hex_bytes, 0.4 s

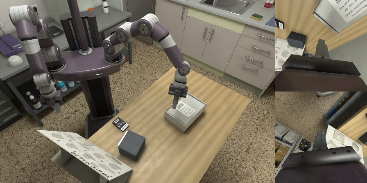R -450 800 588, 2 100 -8, 98 0 20, 0. L 196 800 610, -12 92 -38, 95 0 -30, 0. Base. Camera 993, -1 74 67, 100 1 0

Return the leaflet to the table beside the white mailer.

7EC806808800800800FFF7F9810811800800800FFFC0746E61B
